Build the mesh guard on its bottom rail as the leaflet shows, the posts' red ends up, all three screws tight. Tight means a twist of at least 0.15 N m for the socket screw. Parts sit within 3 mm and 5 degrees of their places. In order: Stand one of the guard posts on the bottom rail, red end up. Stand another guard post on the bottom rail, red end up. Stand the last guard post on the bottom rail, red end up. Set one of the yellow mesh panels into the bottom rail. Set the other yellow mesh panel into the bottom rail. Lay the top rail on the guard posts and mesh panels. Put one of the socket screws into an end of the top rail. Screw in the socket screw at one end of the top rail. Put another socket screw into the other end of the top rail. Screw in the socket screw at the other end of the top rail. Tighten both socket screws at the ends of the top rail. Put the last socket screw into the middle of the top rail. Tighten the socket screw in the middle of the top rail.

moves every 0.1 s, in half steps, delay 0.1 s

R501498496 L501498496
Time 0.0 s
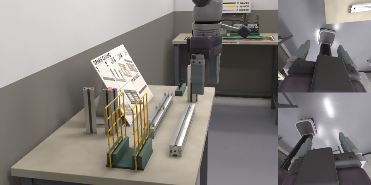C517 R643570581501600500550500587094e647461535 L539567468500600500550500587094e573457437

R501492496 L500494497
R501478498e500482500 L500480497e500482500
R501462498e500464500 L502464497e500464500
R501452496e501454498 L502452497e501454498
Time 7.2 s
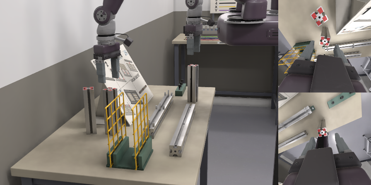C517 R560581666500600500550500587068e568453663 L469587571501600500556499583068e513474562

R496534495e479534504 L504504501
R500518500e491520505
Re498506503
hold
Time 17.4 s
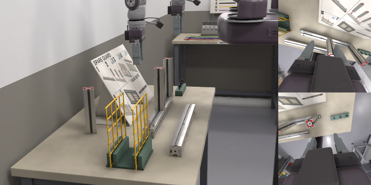C517 R544556675499600500525500597060e575441656 L493576599501600501511499599068e530461579

R516484512 L404494448499484502500
L405496449499484502500
L402496450499484502500
L402496450499484502500
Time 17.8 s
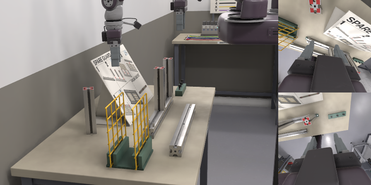C517 R546553678500600501525499597060e579439656 L473575588501600501499499600068e520467572

L407502451500484503500
L416512455500484503500
L436536465499488502500
L459558478498494503500
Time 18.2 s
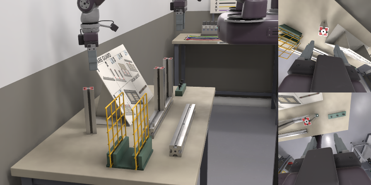C517 R546553678500600501525499597060e579439656 L453577578501600501487499599068e511480565

L480558490499496504500
L492544497500498503500
L500524500
hold
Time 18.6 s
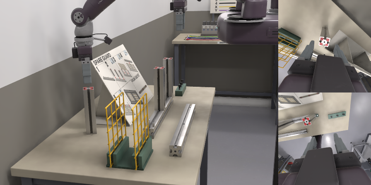C517 R546553678500600501525499597060e579438656 L449588576501600500485500599068e507494564

hold
hold
L501510498
L502526497
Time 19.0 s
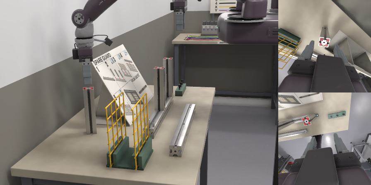C517 R546553678500600501525499597060e579439656 L449589576500600500485500599068e507494564

L504544498
L503556500
L503560500
L501552498
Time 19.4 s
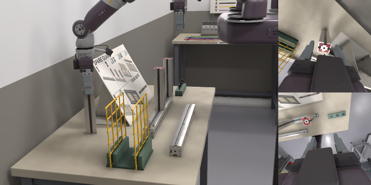C517 R546553678500600501525499597060e579439656 L449599576500600500485500599068e507502564

L504540498
L504526498
L503510500
hold
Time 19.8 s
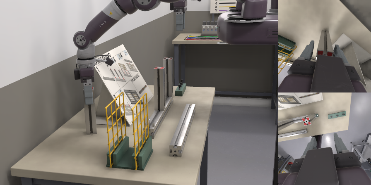C517 R546553678500600501525499597060e579439656 L449607576500600500485500599068e507512564

hold
hold
L501498498500500500460
L501498498500500500460
L503498500500500500460
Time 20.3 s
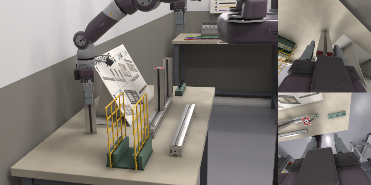C517 R546553678500600501525499597060e579439656 L449607576500600500485500599048e507512564

L503498500500500500490
L503498500500500500490
L504498498500500500490
L504490498
L503476500
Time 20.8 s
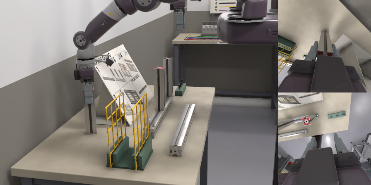C517 R546553678500600501525499597060e579439656 L449607576500600500485500599044e507512564

L507458498
L519444495502504501500
L541442489500508500500
L569452483498514499500
